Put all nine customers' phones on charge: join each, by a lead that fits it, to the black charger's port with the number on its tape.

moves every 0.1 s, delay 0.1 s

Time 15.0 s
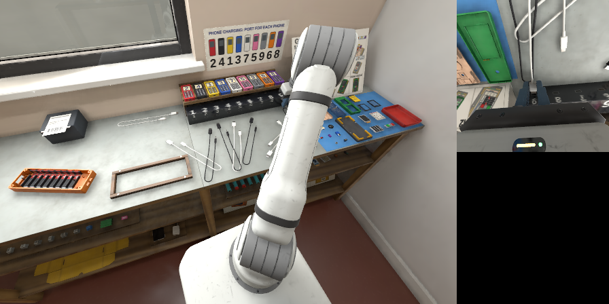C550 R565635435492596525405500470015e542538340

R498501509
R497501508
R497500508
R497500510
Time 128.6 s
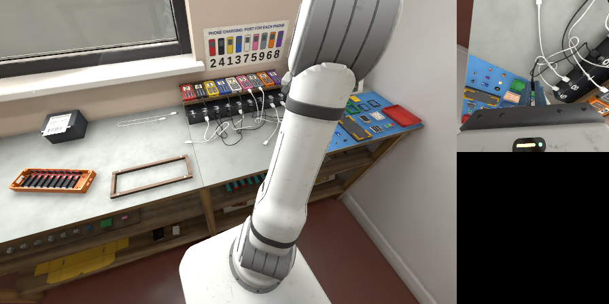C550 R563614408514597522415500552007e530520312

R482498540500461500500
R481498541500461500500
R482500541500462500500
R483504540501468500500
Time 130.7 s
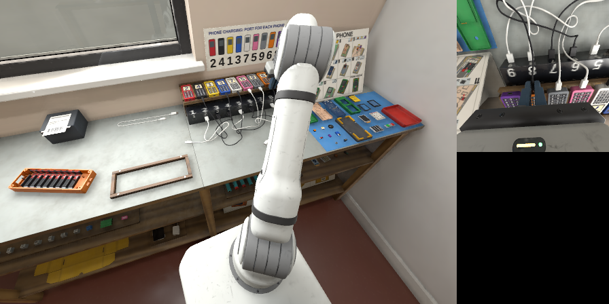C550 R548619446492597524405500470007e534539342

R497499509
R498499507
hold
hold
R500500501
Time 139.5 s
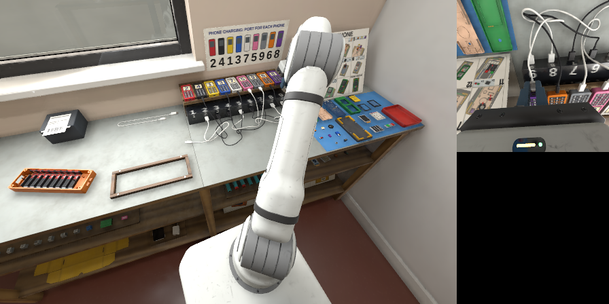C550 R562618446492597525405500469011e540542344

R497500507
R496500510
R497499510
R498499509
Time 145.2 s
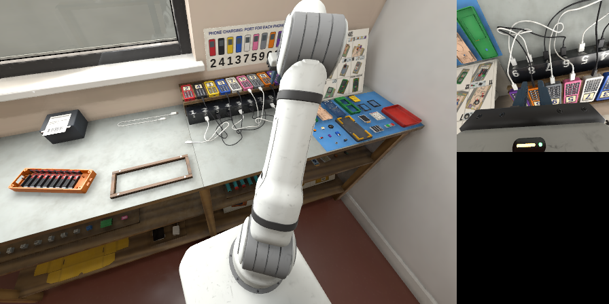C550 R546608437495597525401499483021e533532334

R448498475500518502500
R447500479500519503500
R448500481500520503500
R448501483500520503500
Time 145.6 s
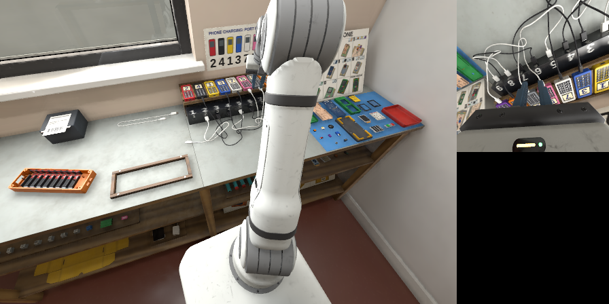C550 R525607427498596526401496509021e523524323

R447501483500520502500
R447501483501520502500
R447501483501520503500
R448501483501519503500
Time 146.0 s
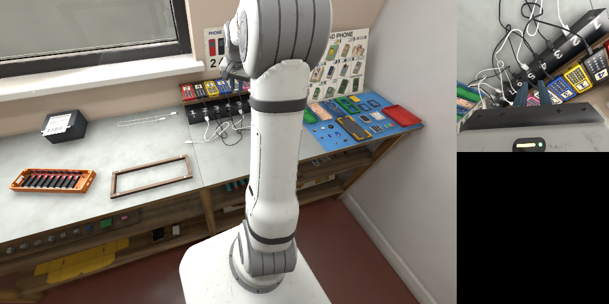C550 R503607420504596527407493537021e515521316

R448501482501519503500
R448502483501520502500
R447503484501520502500
R447506486501520502500
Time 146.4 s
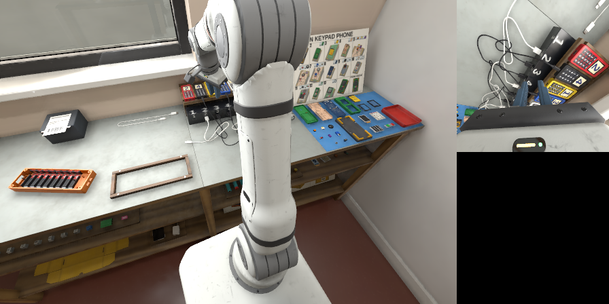C550 R482608413509596527421490561021e508521313

R446508488502520503500
R446511491502520502500
R445514493502520502500
R445517497502519502500
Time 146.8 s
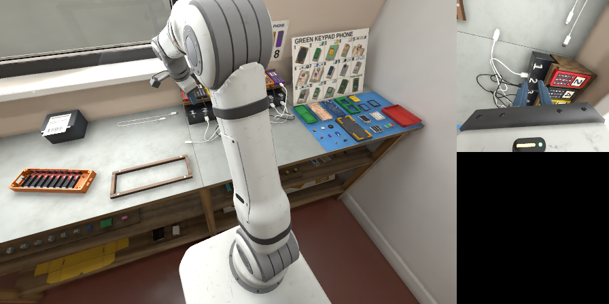C550 R459612408514596526442487580021e498524316

R446519498502519502500
R447522501501519501500
R448524503502517501500
R454527510502513501500
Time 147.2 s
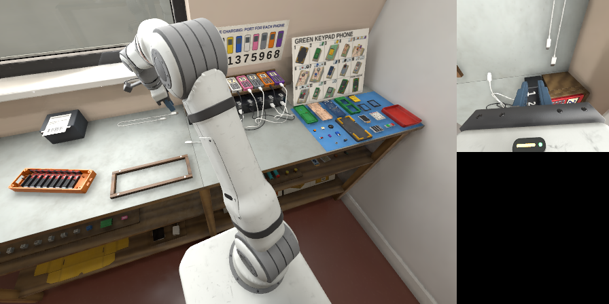C550 R437620407520595523466484593021e484532323

R462528516501508501500
R472526519
R481521516
R491511509
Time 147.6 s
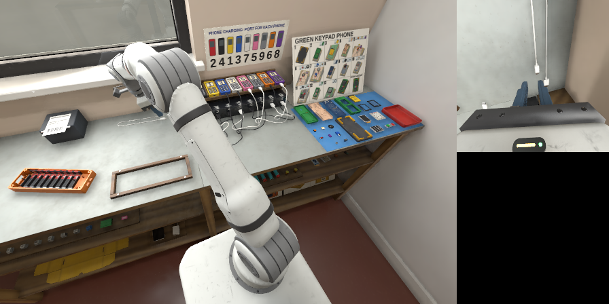C550 R423631413522595522475483595021e471546332

hold
hold
hold
hold
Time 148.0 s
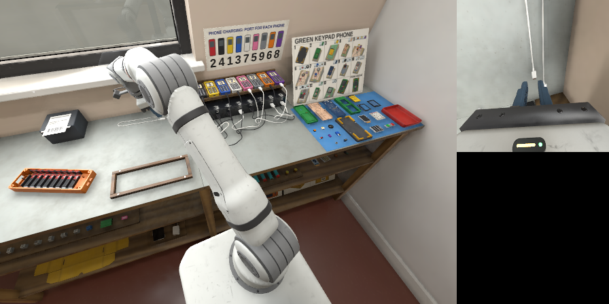C550 R421633414521595523475483595021e468549334

R500509504498499500500
R499517506496499499500
R499522507
R499518504
R500513501500499500500
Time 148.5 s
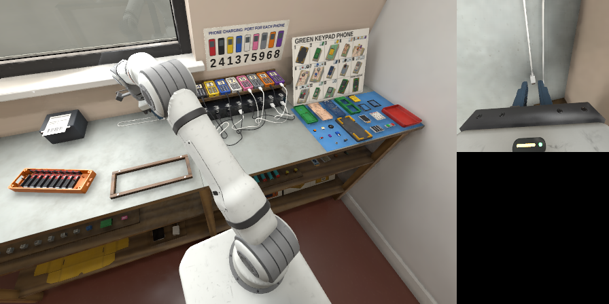C550 R421639416522596519474487596021e467554337

R500509501
hold
hold
R500501500500500500479
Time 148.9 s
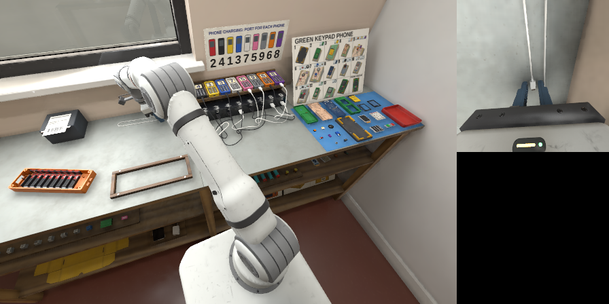C550 R421643417522596519473487595021e466556339

hold
hold
hold
hold
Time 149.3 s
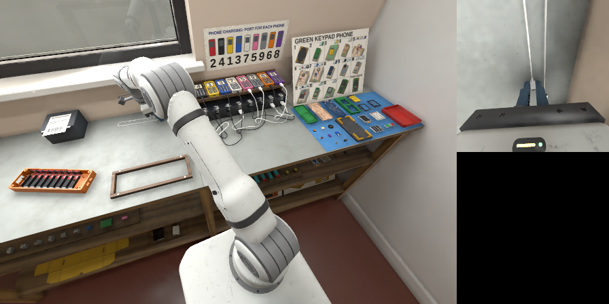C550 R421643417522596519473487595011e466556339

hold
R503492494
R505483485499499500500
R508476472498495500500
R510476461497491499500
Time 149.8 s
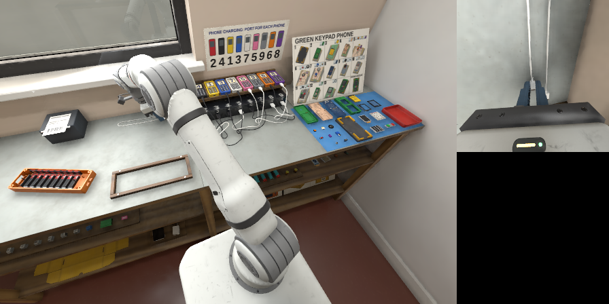C550 R422640414521596519473487595011e468552336

R512477454496488498500
R513477452495487497500
R514478451495487497500
R515478452495487498500
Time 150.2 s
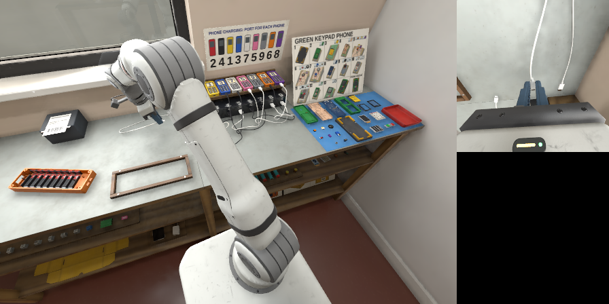C550 R427630397521596518458492590011e474538324

R517478452496487498500
R519478454496488498500
R523478456497488498500
R526477459498488498500
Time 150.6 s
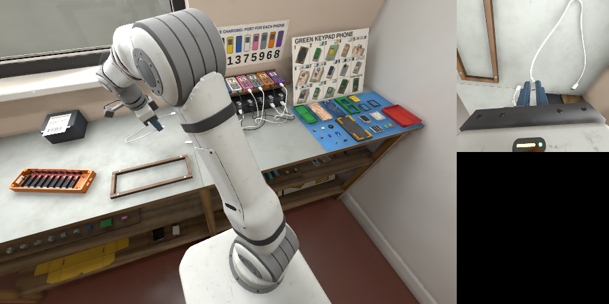C550 R434621378520596517442498581011e484526310

R529477460499487499500
R530477461499487499500
R531477462500488500500
R530477463500488500500
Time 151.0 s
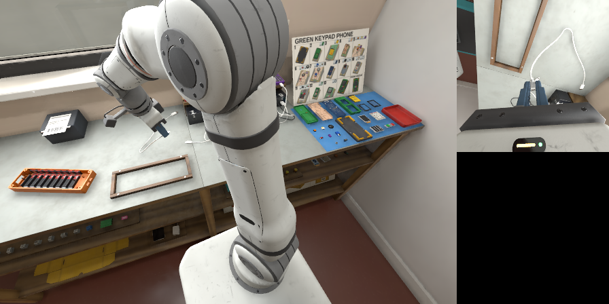C550 R445612361518596519428500569011e499517294

R530477462499488499500
R530477462499488499500
R530478463499488500500
R529479464500489500500
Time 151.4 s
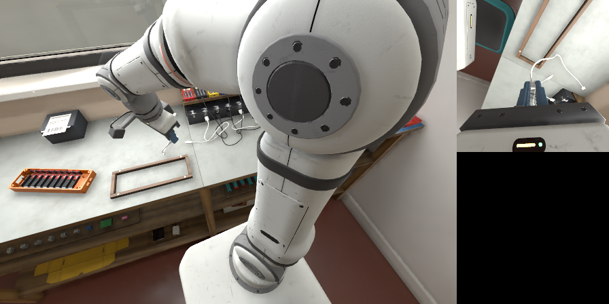C550 R457603346515596522417500556011e518513279

R524482471500491499500
R517487480499494499500
R508493490499496499500
hold
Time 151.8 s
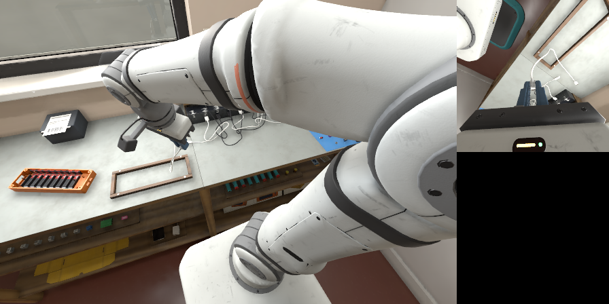C550 R467595334512596524410500544011e534515267

R500500500500500500500
R500500500
R502500502
R507502511500496500500
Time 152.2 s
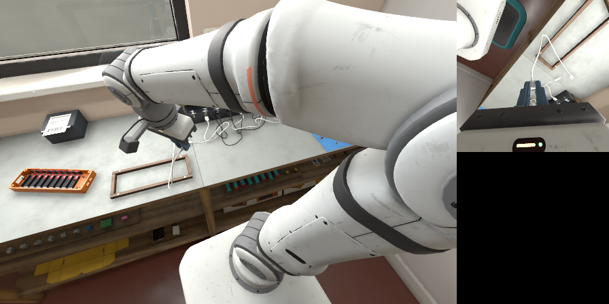C550 R468595333511596524410500543011e535515266

R514505524500492500500
R521507535500488500500
R525509542500486500500
R527510546501485499500
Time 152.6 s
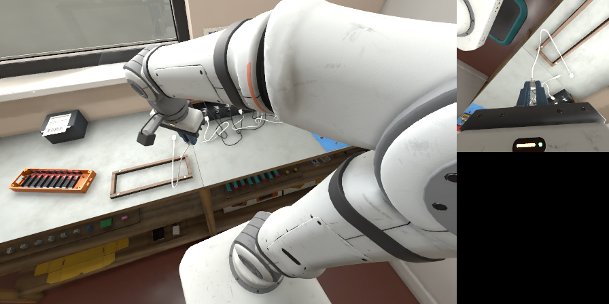C550 R473597342509597524406500534011e533515265

R527510547501485499500
R527509547501484499500
R527509547501484500500
R524510548501485500500
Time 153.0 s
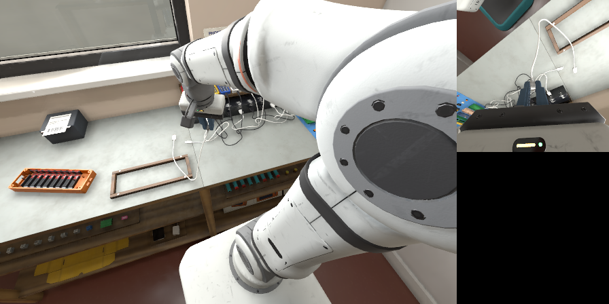C550 R484601360503597525401500513011e525514268

R519511550501485499500
R512511553500486499500
R505511554500487499500
R498511554501489500500
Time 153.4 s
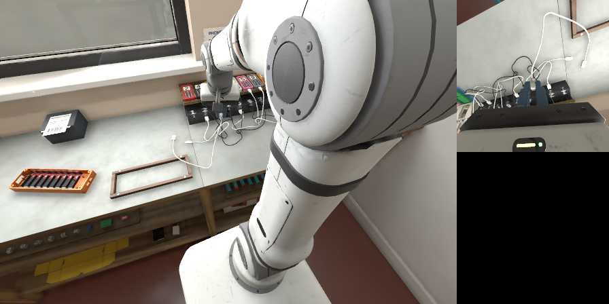C550 R492605381498597526400500492011e518513282

R492512554501490500500
R489511554501490500500
R488512553501491500500
R489513546501493500500
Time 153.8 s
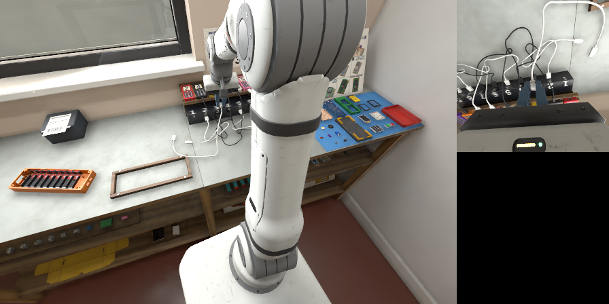C550 R490610403494597525403500477011e513517304

R490515539501495500500
R491514530
R493512522
R496507511
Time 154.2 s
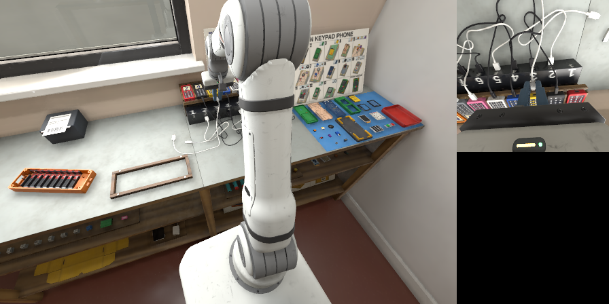C550 R486616419492597525405500470011e510523320

hold
hold
hold
hold
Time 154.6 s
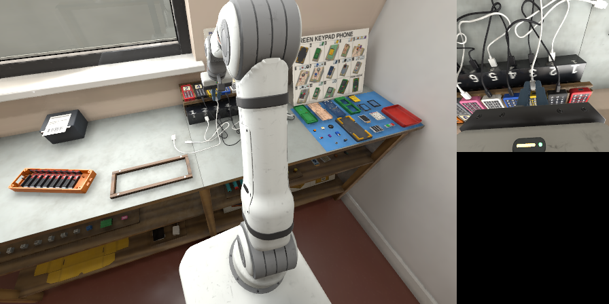C550 R485618422492596526405500470011e509525323

R498500504
R497500508
R496500510
R497499509
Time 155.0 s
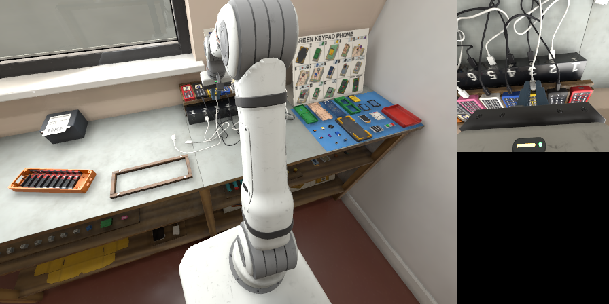C550 R484618424492596525405500470011e509526324

R497500509
R497500510
R497500509
hold
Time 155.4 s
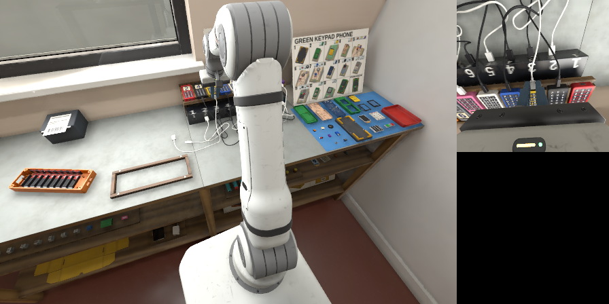C550 R483618426493597524405500470011e508527327

hold
R499500502502500501500
R501500499
R501500498
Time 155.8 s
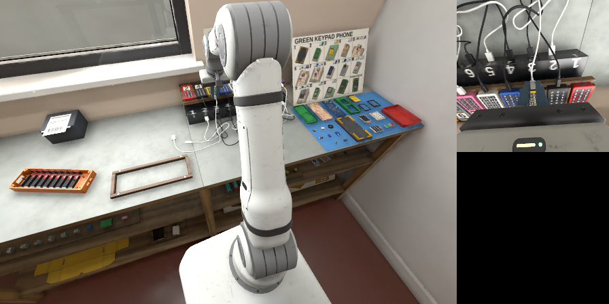C550 R483618426492597524405500470011e508527327

hold
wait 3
R500500499500500500515
R500500499500500500510
hold
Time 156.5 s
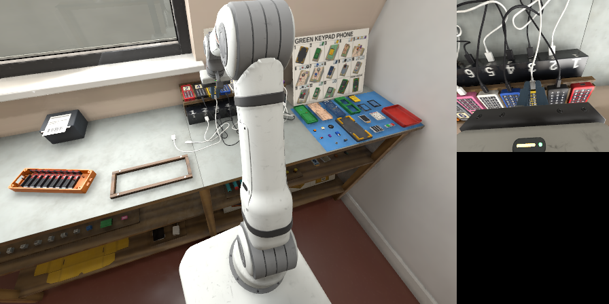C550 R483618426492596526405500470011e508527326

hold
R500493497
R499480492
R494477480
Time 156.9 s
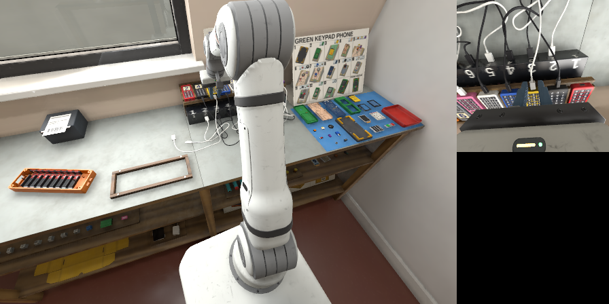C550 R483617425492596525405500470021e508526325

R484486465
R473501458
R464512460499500500500
R459519466499500500503
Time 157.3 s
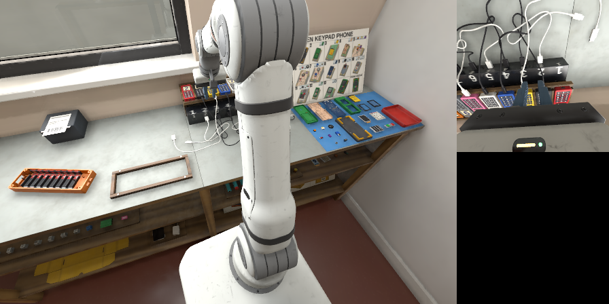C550 R477612413492596526405500470021e508521315

R456521469
R456521470
R456521470
R457521470499501500500
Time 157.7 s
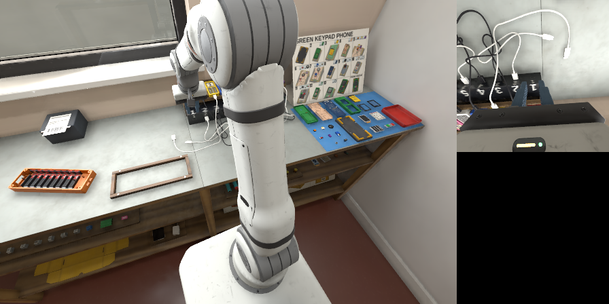C550 R460620400492596525405500470024e503520310

R457521470
R465521476
R477522485
R490518493500500501500
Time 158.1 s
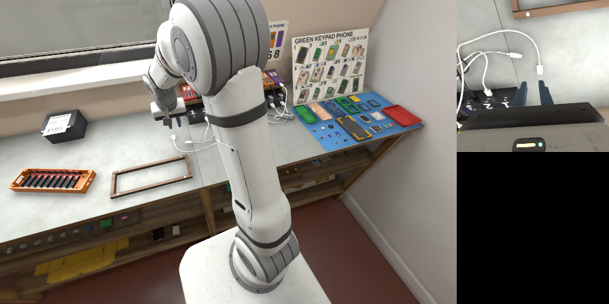C550 R443629388493597525404501471024e495522310

R496509497
hold
hold
hold
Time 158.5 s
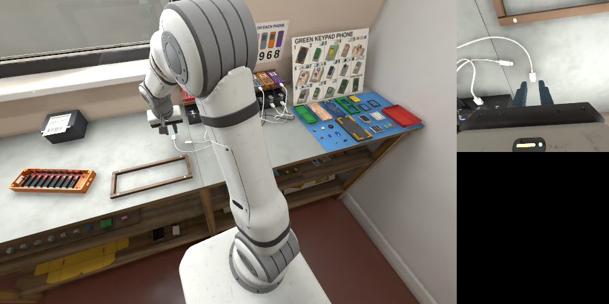C550 R440633386493597525404500471024e493523311

hold
R501509501
R501518501
R501522501
R500518500
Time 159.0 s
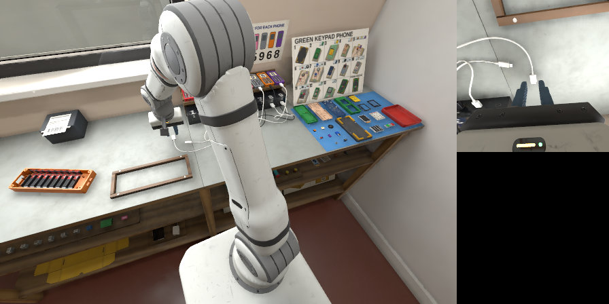C550 R441637386493597525404500471024e492524312

R500513500
R500509500
R500504500
hold
